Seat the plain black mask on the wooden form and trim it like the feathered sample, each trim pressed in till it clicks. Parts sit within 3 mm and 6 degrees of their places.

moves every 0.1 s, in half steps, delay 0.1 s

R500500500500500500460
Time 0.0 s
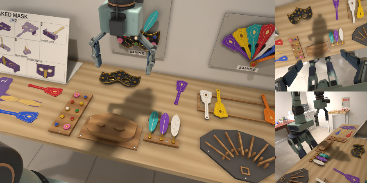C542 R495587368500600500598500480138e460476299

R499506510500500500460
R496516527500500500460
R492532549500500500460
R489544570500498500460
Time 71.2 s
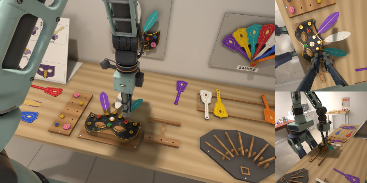C542 R497633370500600500523500597014e489492318

R512528492
R500520500
hold
hold
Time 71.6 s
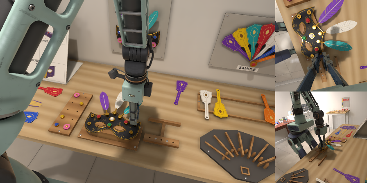C542 R504639365500600500522500597014e493495318

hold
R500506500
R502512499
R503514501
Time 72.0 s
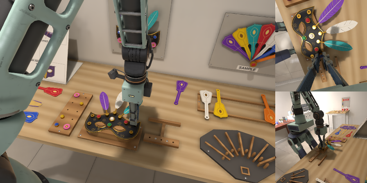C542 R504639365500600500522500597014e493495319

R500512500
R500516500
R500518500500498500500
R500520500
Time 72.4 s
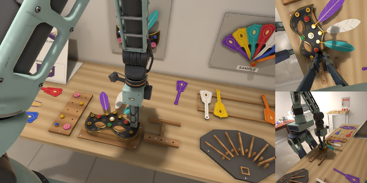C542 R504642365500600500523500597014e494497320

R500524500
R500526500
hold
hold
R499512498
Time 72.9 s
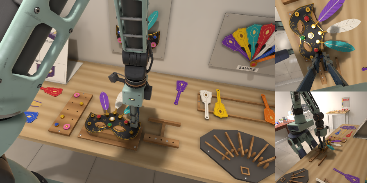C542 R504642365501600500522500598014e494497321

R498502501498500501510
R498500501498500501506
R500498500
hold
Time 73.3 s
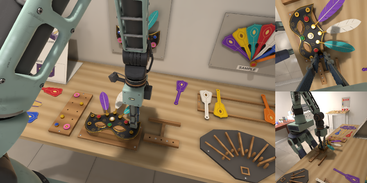C542 R504642365500600500522500598024e494497321

R500496500
R500482500
R496468501500500500503
R476460499
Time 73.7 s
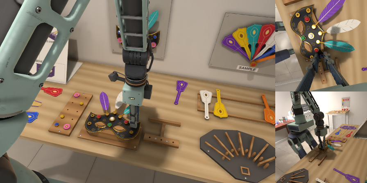C542 R504640365500600500522500598020e494496319

R450464500
R422478501
R403494502
R396502502
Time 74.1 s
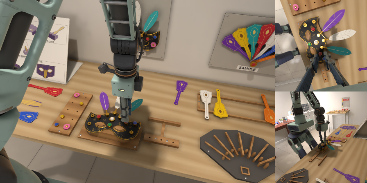C542 R494633365500600500522500598023e486490317

R396502502
R393502501
R397504501
R398506502
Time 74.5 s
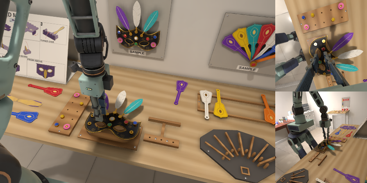C542 R471633366501600500522500598023e474488321

R396508502
R400518501
R402528500
R407532501
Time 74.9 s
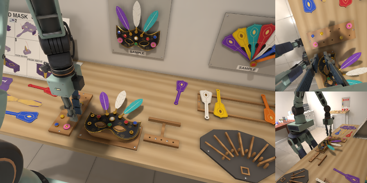C542 R449636366500600500522500598023e462488327

R417530502
R442528503
R468524499
R488516501
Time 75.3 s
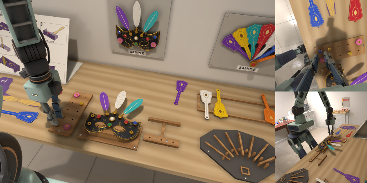C542 R431642367500600500522500598023e451493335

hold
hold
hold
R500508500
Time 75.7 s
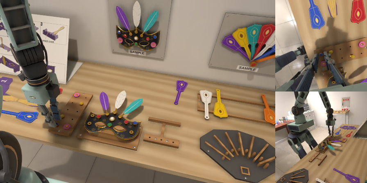C542 R430644367500600500522500598023e449494336

R500516500
R500518500
R498514501502500499500
R498510501
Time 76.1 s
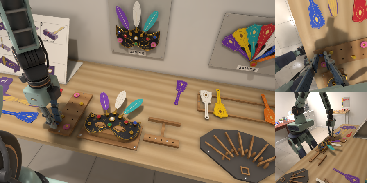C542 R430646367500600500522500598023e448496338

R500506500
hold
hold
R499500498500500500477
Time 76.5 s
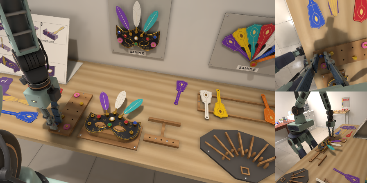C542 R430648367500600500522500598023e447497339

hold
R500500500
hold
hold
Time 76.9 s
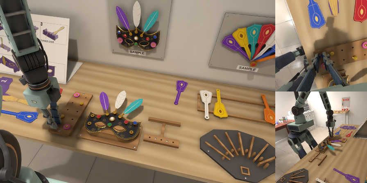C542 R430648367500600500522500598015e447497339

hold
R500498500
R500484500
R504470502
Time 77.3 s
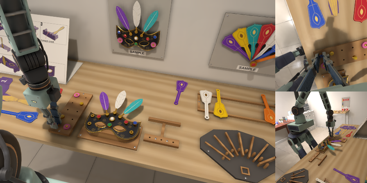C542 R430648367500600500522500598014e447497339

R525456505
R548450511
R568452515
R581456521
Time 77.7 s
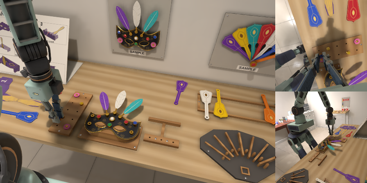C542 R435639368500600501522499598014e453491332

R588472521
R591486521
R581504518
R569518517
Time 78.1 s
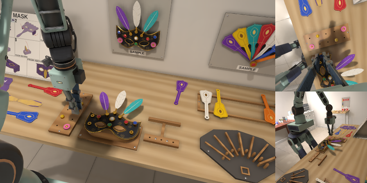C542 R453633372500600500522500598014e466489326

R543528510
R515528504
R500516500
R497506499500500500500
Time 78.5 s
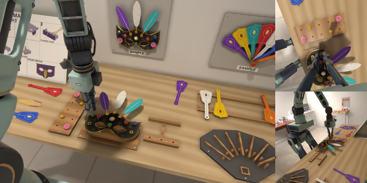C542 R463638375500600500522500598014e472493330

hold
hold
R500506500
R500514500
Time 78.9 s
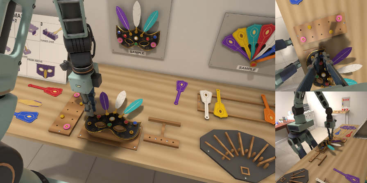C542 R463639375500600500522500598014e472493330

R500516500
R500514500
R500516500
R500518500
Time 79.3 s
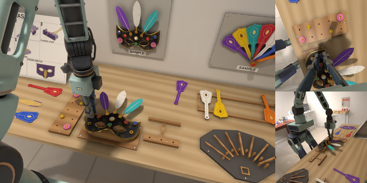C542 R463642375500600500522500598014e472495333

R502522499
R502528499
hold
hold
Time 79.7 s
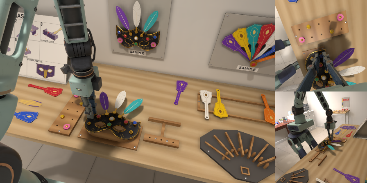C542 R463642375500600500522500598014e471495333

R502514499
R502502499500500500510
R502500499500500500506
hold
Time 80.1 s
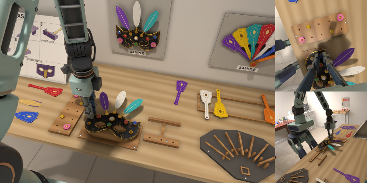C542 R463642375500600501522500598014e472495333

R500498500
R500496500
R500484500
R496470498500500500512
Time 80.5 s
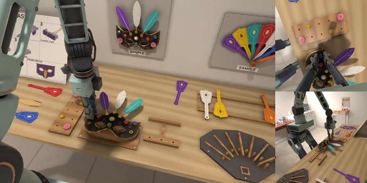C542 R463642375500600500522500598020e472495333

R479462490
R459466482
R436488473
R420512466
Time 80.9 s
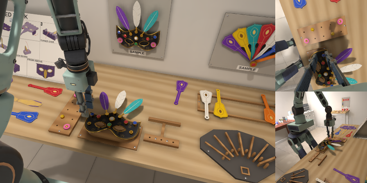C542 R459635373500600501522499598032e469490327

R422532465
R434540469
R458538480
R480530492
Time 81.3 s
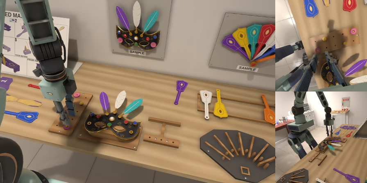C542 R443640366500600501522499598032e458491331

R492516498
R497504499
hold
hold
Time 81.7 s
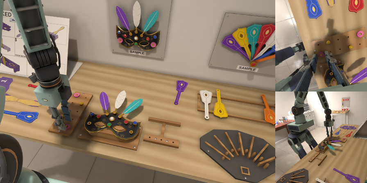C542 R440644364500600500522500598032e455493334

R500510500
R499518498
R500520500
R500514500499500498500
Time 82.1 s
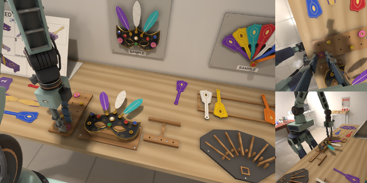C542 R440646364500600500522500598032e454494336

R500510500
hold
hold
R500500500500500500468
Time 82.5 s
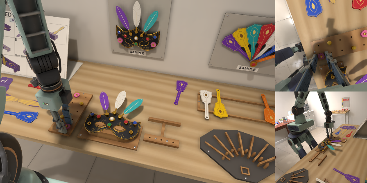C542 R440648364500600500522500598032e453496338

hold
hold
hold
hold
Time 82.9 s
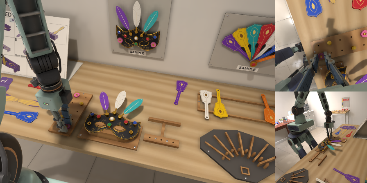C542 R440648364500600500522500598023e453496338

hold
R500498500
R502482499
R503462498
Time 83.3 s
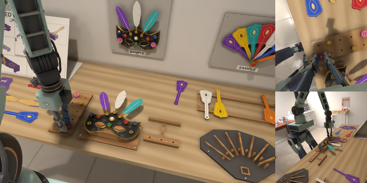C542 R440648364500600500522500598022e453496338

R517440496
R538428496
R567444492
R592470487
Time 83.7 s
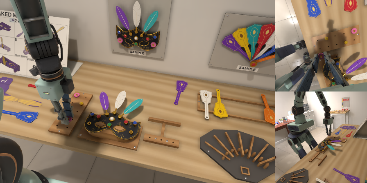C542 R446635364501600500522499598022e458488327

R604492486
R607500484
R608502486500500500500
R608500486
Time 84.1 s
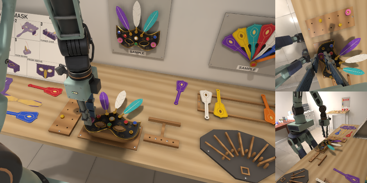C542 R468633360500600500522500598022e471486319

R608500486
R604502486
R598506488
R586512489
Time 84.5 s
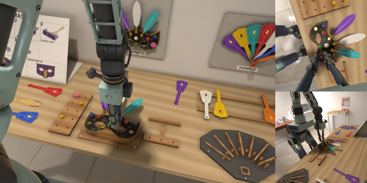C542 R491633357499600500522500598022e483487313

R552524492
R519530497
R503520501
hold
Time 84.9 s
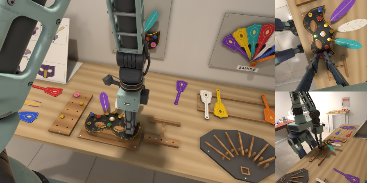C542 R501638356500600500522500598022e491491313

R497500499
hold
hold
hold
R501506502
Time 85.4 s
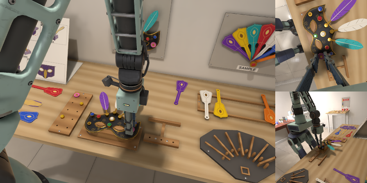C542 R501638356500600500522500598022e491491314

R501512502
R499514503
R500514500
R500516500
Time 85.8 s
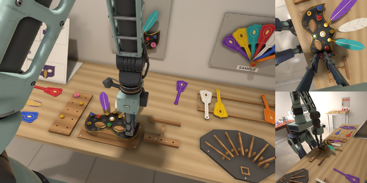C542 R501641356500600500522500598022e491493316

R500518500
R498522501
R498526501
R498528501
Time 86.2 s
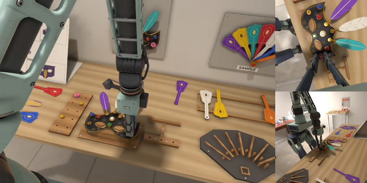C542 R501642356501600500522500598022e492494317

hold
hold
R498514501
R498502501499502503510
R498500501501502502507
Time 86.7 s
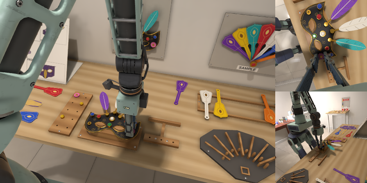C542 R501642356501600500522500598022e491494317

R500498500
R499496498500500500500
R500494500
R500482500
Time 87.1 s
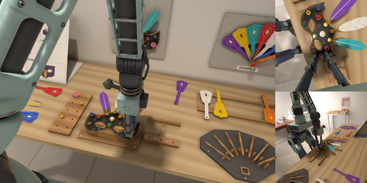C542 R501642356500600500523500597029e492493317

R496466505500500500503
R474462519
R452470539
R432486557
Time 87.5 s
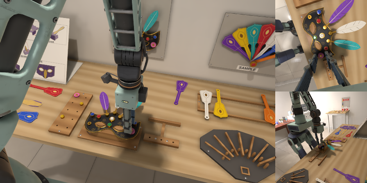C542 R499635358500600500523500597032e489490314

R420496567
R415502571
R417502570
R417504570
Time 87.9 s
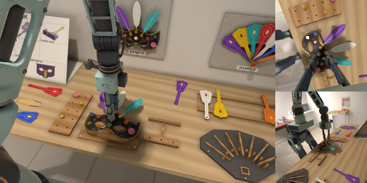C542 R482634371500600500523500597032e481491322

R417504570
R417504570
R415506571
R418516569
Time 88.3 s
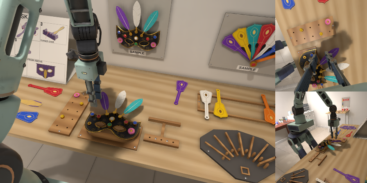C542 R464634387500600499523500597032e473496333

R420526567
R424530562
R429530559
R451528542
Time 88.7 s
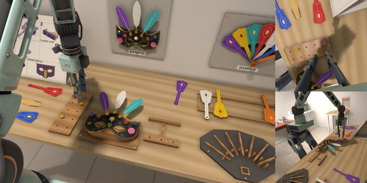C542 R446639401500600499523501597032e464505345

R472526523
R491514508503498501500
hold
R500500500
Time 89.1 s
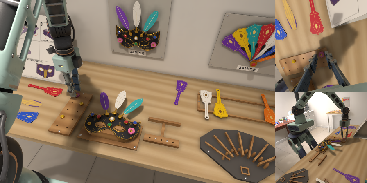C542 R439644408500600500522500597032e460511350

R500500500500500500500
hold
hold
R500510500
R500518500
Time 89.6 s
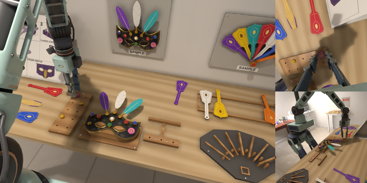C542 R439644408500600500522500598032e460511350

R501520502
R501516502
R500510500
hold
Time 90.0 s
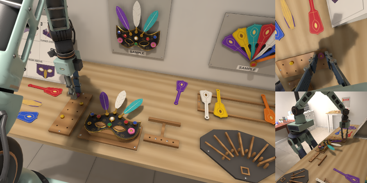C542 R439648408500600500522500598032e460513352

R502502499
R502502499500500500468
hold
hold
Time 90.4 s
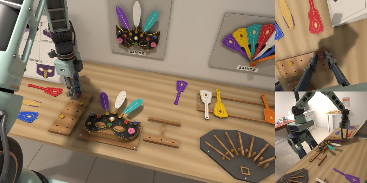C542 R439648408500600500522500598032e460513352

hold
hold
hold
R500496500
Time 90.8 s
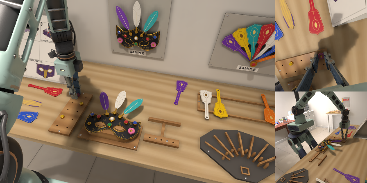C542 R439648408500600500522500598022e460513352

R500484500
R502470496
R514458474
R526452449
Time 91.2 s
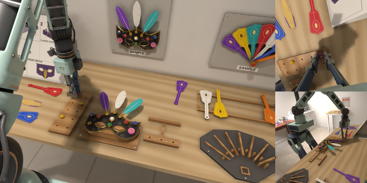C542 R439646408500600500522500598022e460511351

R538456431
R542462422
R545470415
R546478414
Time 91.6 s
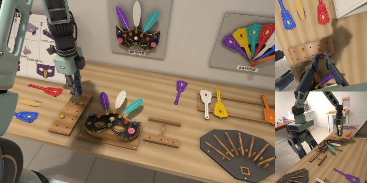C542 R447636394500600501522499598022e464498339

R548490413
R548498413497502499500
R542508419
R536516431
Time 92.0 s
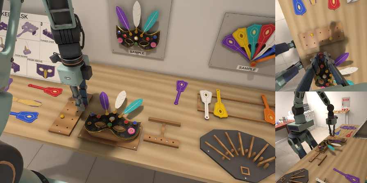C542 R457633375500600501523499597022e468490327

R523524458
R509528484
R502520499
R498506501500500500500
